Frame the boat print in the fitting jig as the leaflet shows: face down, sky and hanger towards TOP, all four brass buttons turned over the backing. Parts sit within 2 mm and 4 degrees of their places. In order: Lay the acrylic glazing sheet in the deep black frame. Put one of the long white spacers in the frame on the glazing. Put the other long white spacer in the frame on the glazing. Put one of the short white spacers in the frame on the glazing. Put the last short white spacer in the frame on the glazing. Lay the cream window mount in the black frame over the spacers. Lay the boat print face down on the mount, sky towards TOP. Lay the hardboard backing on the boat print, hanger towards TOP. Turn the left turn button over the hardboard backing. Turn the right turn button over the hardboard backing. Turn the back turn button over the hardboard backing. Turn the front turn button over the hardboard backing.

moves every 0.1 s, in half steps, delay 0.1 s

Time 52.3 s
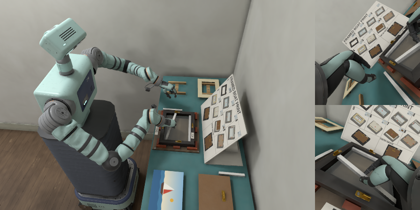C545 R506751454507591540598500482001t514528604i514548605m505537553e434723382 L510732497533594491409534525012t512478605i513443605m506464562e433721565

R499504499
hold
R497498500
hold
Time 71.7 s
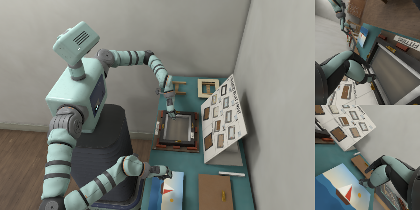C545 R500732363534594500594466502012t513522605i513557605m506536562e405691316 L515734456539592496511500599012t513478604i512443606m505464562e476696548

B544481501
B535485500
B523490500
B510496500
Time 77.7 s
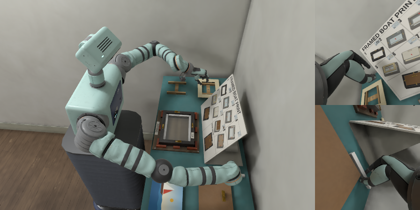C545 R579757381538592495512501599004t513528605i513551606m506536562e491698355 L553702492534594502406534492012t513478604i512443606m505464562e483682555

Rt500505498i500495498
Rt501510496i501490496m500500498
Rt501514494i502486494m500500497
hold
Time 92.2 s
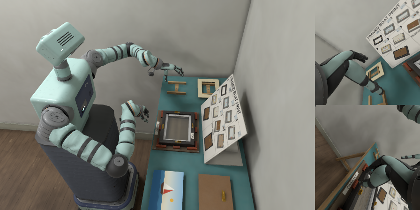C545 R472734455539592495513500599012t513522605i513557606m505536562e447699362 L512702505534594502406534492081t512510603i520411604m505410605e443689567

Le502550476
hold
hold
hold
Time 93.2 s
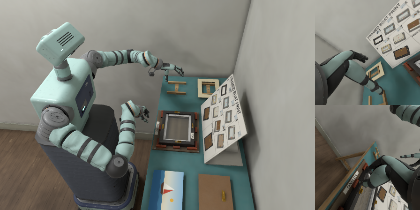C545 R473734454538592495516499599012t513522605i513557606m505536562e447700361 L513703506535594502407535493081t512509604i520414605m505412605e442700563

R514496442514546509500 L535540536500506489500t501492501i500510500m500512500
R515494435518550507500 L538544542500506486500t501497499i500511500m500512500
R515494435520550506500 L539546543500506486500t500499498i500512500m500512500
R514496434518552504500 L539548543500508486500t500495499i500511500m500512500
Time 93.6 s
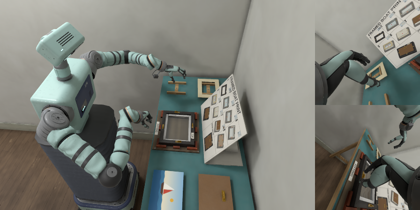C545 R476734443531595494546490588012t513522605i513557606m505536562e440703352 L521712514542591501409542496055t513495606i520429606m505427605e435704567

R514496434517552503500 L539546543500508486500t500491500i500505500m500510500
R515496432518550502500 L539546543500506486500t500490500i500504500m500505500
R515494432520550497500 L540546542500506486500t500490500m500504500
R515494432518552496500 L540546542500506486500t500499499i500504499m500502499
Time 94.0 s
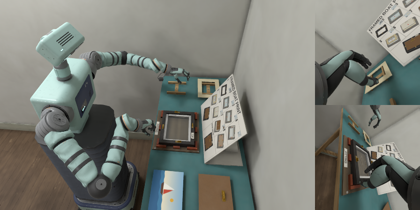C545 R479733428527596497576481562012t513522605i513557606m505536562e430708344 L531723524551586498414551501036t513488605i520439606m505439605e429707569

R515496432518552493500 L540546542499506487500t500495499i499505499m500505499
R514496434517550492500 L540544542499506487500t500497500i500501500m500501500
R514496437517548492500 L540544542500506486500t500495500i500501500m500501500
R511498451513538493500 L539546540500506486500t500499500i500498500m500498500
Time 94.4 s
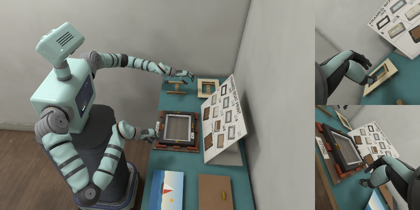C545 R483732413530595500592471524012t513522605i513557606m505536562e420713340 L541734533559581495419559505027t513482604i520443605m505443605e428711567

R505498468509526494500 L538544539499506487500t500499500
R502498482503514497500 L529532530499506490500
R500498492500506497500 L518518519500504494500
L507508510
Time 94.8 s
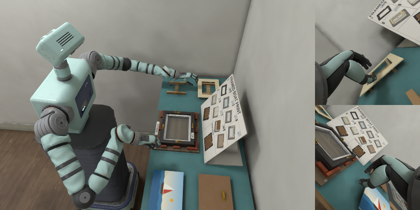C545 R485732405534594501594466502012t513522605i513557606m505536562e415717339 L549744541565575492425566509026t513480604i520442605m505441605e432714562

R497496500500500500500 L501502504500500497500
hold
L499496499
hold
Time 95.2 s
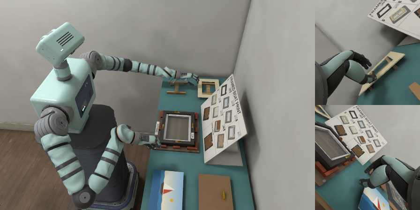C545 R485732405534594500594466501012t513522605i513557606m505536562e415717340 L551746543567574492426567509026t513480604i520442605m505441605e433715560

hold
L504506499
L510518499
L517528497
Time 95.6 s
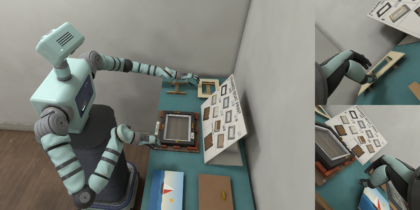C545 R485732405534594500594466501012t513522605i513557606m505536562e415717340 L552747543567574492426567509026t513480604i520442605m505441605e434715559

L524534496
L526528495
L526514495
L518504496
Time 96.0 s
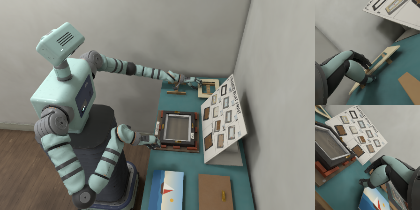C545 R485732405534594500594466501012t513522605i513557606m505536562e415717340 L557754543567574491426567509026t513480604i520442605m505441605e440717552

L511498497
hold
Lt499502500
hold
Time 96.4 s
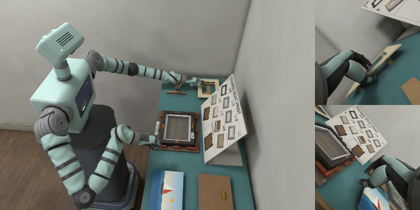C545 R485732405534594500594466501012t513522605i513557606m505536562e415717340 L560754542567574492426567509025t513479604i520442605m505441605e444716549

hold
Lt500497500i500504500m500504500
hold
Lt500496500
L499496499t500496500i500504500m500504500
Lm500504500
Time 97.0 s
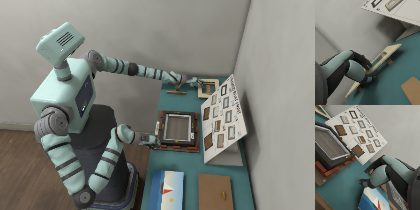C545 R485732405534594500594466501012t513522605i513557606m505536562e415717340 L560755542566574492426567509019t513477604i520445605m505445605e444716549

Lt500497500i500504500m500504500
Lt500497500i500504500m500504500
Lt500501500i500504500m500504500
Lt500498500i500501500m500501500
Lt500491497i499502498m500503498
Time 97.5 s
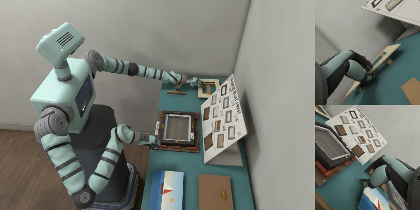C545 R485732405534594500594466501012t513522605i513557606m505536562e415717340 L560755542567574492426567509014t513476605i520450605m505449605e444716549

Lt501483495i499504498m500505497
Lt501483494i499506498
L497492500t501486495m499507497
L499482499t501488496i499507498
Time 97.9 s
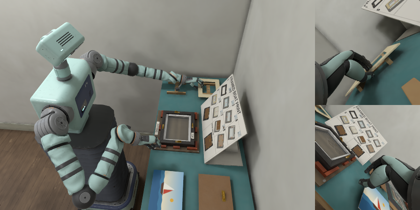C545 R485732405534594500594466501012t513522605i513557606m505536562e415717340 L560754542567574492427567509009t513470603i520449605m506449605e444716549

L500468500t501490497m499508497
L500452500500500500500
L501440499500500497500
L504432499499500496500t501492498i499507498
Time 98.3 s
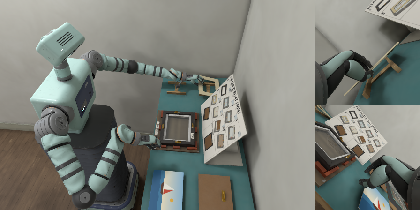C545 R485732405534594500594466501012t513522605i513557606m505536562e415717340 L561747542567574492427568509003t513467602i519452604m505452604e443713552

L509424497500500494500m500506498
L513418496499500493500t500492497
L510416496499500493500t500492497i499506498m500505498
L500418494499500493500i499506498m500505498
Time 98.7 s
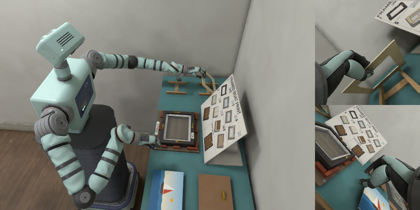C545 R485732405534594500594466501012t513522605i513557606m505536562e415717340 L563730542570570491430571508000t514465602i519453604m505454604e444707557

L482426496499502493500
L458438497499504496500i499507498
L434448498501506499500m499506497
L411460497501506501500
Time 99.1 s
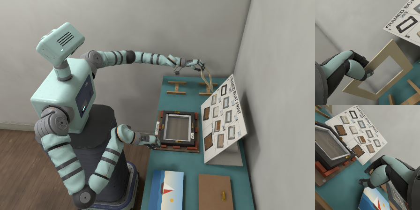C545 R485732405534594500594466501012t513522605i513557606m505536562e415717340 L557716541573568490433573509000t513465602i519454605m505454604e440701564

L403470489500506503500e426478553
L407474476500506503500e434482542
L421482459e450496523
L437490438
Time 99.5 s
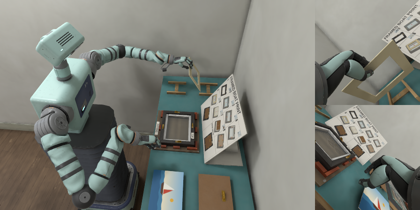C545 R485732405534594500594466501012t513522605i513557606m505536562e415717339 L538710538571569488432572512000t513465602i519454605m504454604e425697575

L452496419
L462502406
R499498499 L466504396499500501500
L469504393500498503500
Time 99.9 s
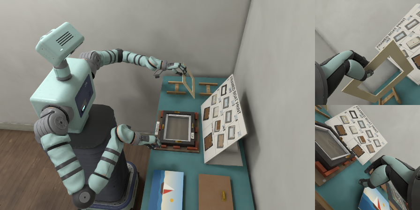C545 R485732405534594500594466501012t513522605i513557606m505536562e415717340 L528710519571570488431572512000t513465602i519454605m504454604e422704573

L469504393e536556445
L469504393500498500500e538556438
L470504395t499492498i499507497e536556428
L470504395500498500500e532554418
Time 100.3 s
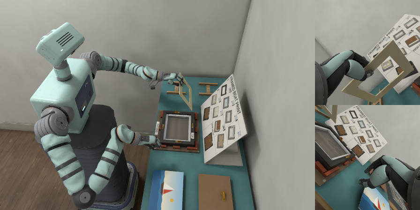C545 R485732405534594500594466501012t513522605i513557606m505536562e415717340 L521712496570570489431571511000t513465602i519454605m504454604e429717561

L469504396e528550411
L467504395e524546407
L467504395500498500500e523540403
L470504398t500491496i498508497m500507497e518532401
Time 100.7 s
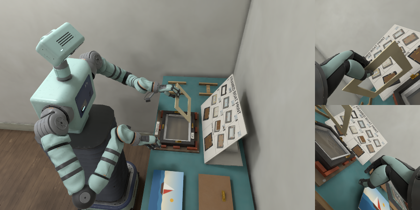C545 R485732405534594500594466501012t513522605i513557606m505536562e415717340 L515713473570570490430571510000t513466603i520455605m504454604e435729542

L474504413500498500500e511522417
L481502440e506512441
L486500466e503504466
L493498484e503500483
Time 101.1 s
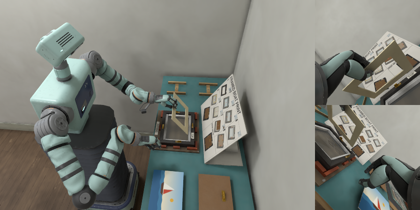C545 R485732405534594501594466501012t513522605i513557606m505536562e415717340 L510714456570570492430571509000t513466603i519455605m505455604e437734524

L497498494e503500492
L497498497e501500496
Le501498499
hold
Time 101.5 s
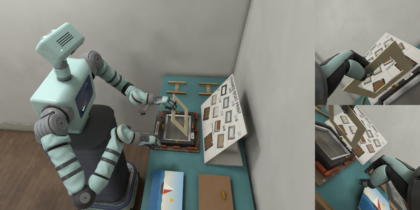C545 R485732405534594501594466501012t513522605i513557606m505536562e415717340 L510715454570571491430571509000t513466603i519455605m505455604e438735521

hold
hold
hold
L499496504
L497496506
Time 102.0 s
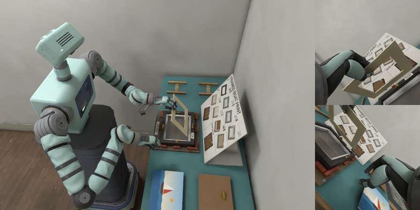C545 R485732405534594501594466501012t513522605i513557606m505536562e415717340 L510715454570571491430571509000t513466603i519455605m505455604e438735522

hold
L497498503
L499498501
hold
L500500500500498500500
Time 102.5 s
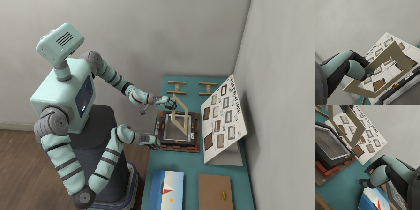C545 R485732405534594501594466501012t513522605i513557606m505536562e415717340 L510715455570571491430571509000t513466603i519455605m505455604e437735522

L501504499501498501500
L506512494503498500500
L509520492504496499500
L509520492504496499500
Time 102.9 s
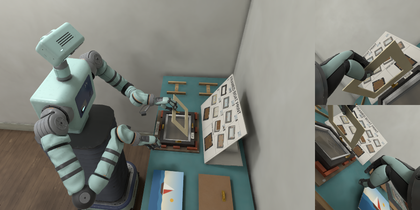C545 R485732405534594501594466501012t513522605i513557606m505536562e415717340 L511717454570571493430571509000t513466603i519455605m505455604e437735521

L504518493
L500514497
L499510501
L499508501
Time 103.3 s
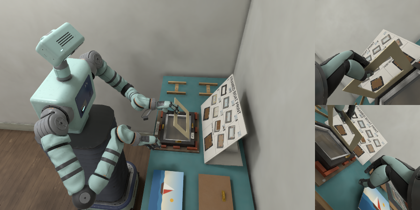C545 R485732405534594501594466501012t513522605i513557606m505536562e415717340 L512721452571571496430571509000t513466603i519455605m505455604e437735520

L499506499
L497504497
L496500493e506496497
L497498491
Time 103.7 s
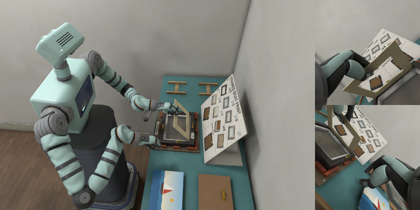C545 R485732405534594501594466501012t513522605i513557606m505536562e415717340 L512723452571571496430571509000t513466603i519455605m505455604e436736520

L499496493
L497498497t500491497
L499502504496504501500
L503504511493506501500
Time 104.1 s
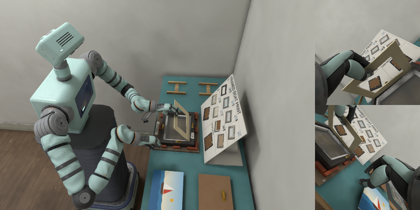C545 R485732405534594501594466501012t513522605i513557606m505536562e415717340 L512723450571571496430571509000t513466603i519455605m505455604e437735519

L507504516492506500500
L507502513492504500500
L506500509496502499500
L503504506500500494500
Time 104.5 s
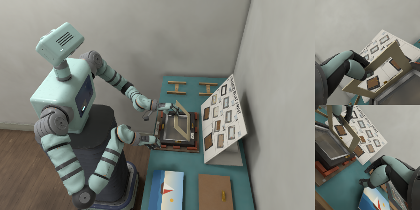C545 R485732405534594501594466501012t513522605i513557606m505536562e415717340 L514725452570571489430571507000t513466603i519456605m505455604e437735523

L496510504500498489500
L489510503499500487500
L487510504500500489500
L491506503500500492500
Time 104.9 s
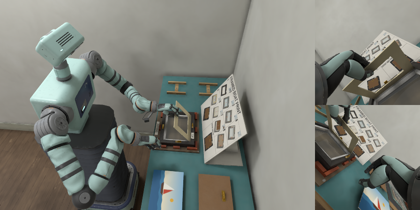C545 R485732405534594501594466501012t513522605i513557606m505536562e415717340 L513727453574566489435575507000t513466603i519455605m505455604e435736525

L497502503
hold
hold
L494506503501504504500t500496498i499504498m500503498
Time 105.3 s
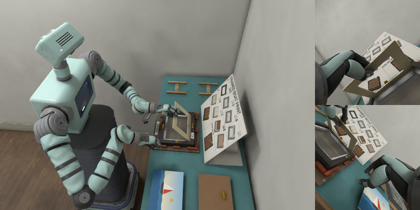C545 R485732405534594501594466501012t513522605i513557606m505536562e415717340 L512728453577563488437578507000t513466603i519455605m505455604e433736526

L486514505503510509500t501500500i500501500m500501500
L482524507503518514500t500501500i500499500m500499500
L480534508504522518500t500501500i500498500m500498500e506480550
L482542507505524520500t499502500i500497500m500497500
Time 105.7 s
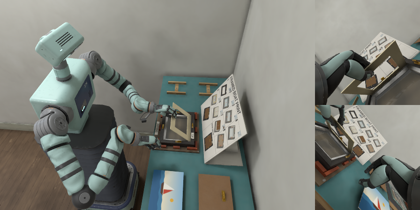C545 R485732405534594501594466501012t513522605i513557606m505536562e415717340 L509731454572568484434574513000t513468603i519455605m505455604e433735531

L483544505508526520500t500502500i500497500m500496500
L484538504508522517500t500508500i500491500m500492500
L484532504505518514500t500508501m500492501
L483520503503512509500t500507501i501494501
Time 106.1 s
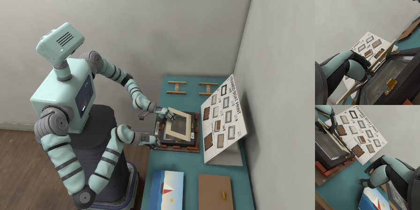C545 R485732405534594501594466501012t513522605i513557606m505536562e415717340 L506741455558578477428563529008t513471604i519450605m505450604e435730540

L480508503501504504500
L477502503
L477500503t500501500m501499500
L477498503
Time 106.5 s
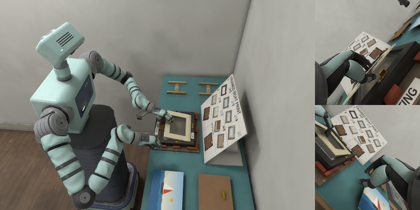C545 R485732405534594501594466501012t513522605i513557606m505536562e415717340 L502745455553581475427559534021t513478604i520444606m505445605e433730543

L476494504e494498508
L479482504501502501500e503492511
L484468507503502503500e510488510
L497450514504502510500t500499500
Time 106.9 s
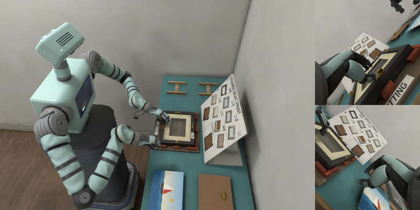C545 R485732405534594500594466501012t513522605i513557606m505536562e415717340 L497743456553581475427559534021t513478604i520444606m506444605e432729545

L511440520507504516500
L511450517508504514500
L507464513506504511500
L504478507
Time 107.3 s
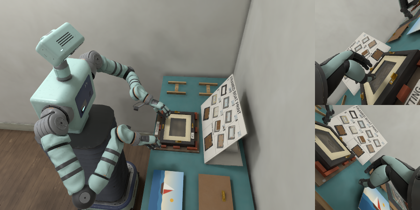C545 R485732405534594500594466501012t513522605i513557606m505536562e415717340 L498733459545587478423550539021t513477604i520444606m506444605e438723548

L501488504501500501500
hold
hold
Lt500501500
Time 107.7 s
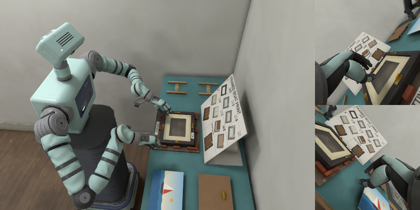C545 R485732405534594500594466501012t513522605i513557606m505536562e415717340 L499730460542588479422547540021t513478604i520444606m506444605e440720549

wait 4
L499496499
hold
hold
L497498500
hold
Rt500499500i500501500m500500501
Rt500492501i500509501m500501510
Rt500481501i501519501m499511528
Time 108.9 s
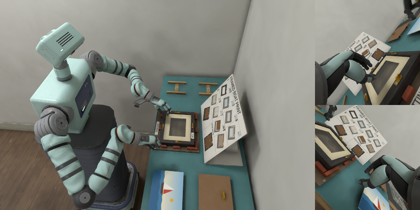C545 R485732405534594500594466501013t513522605i513558606m505536563e415717340 L499730460542588479422547540021t513478604i520444606m506444605e440720549

Rt500472500i504524500m499537540
Rt500474497i505523497m500547532
Rt500483497i506515497m501543516
hold
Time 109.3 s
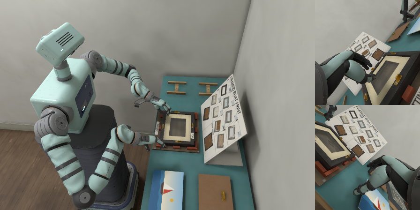C545 R485732405534594500594466501071t513495604i517584606m504572605e415717340 L499730460542588479422547540021t513478604i520444606m506444605e440720549

Rm501511500
hold
hold
hold
Re494510506
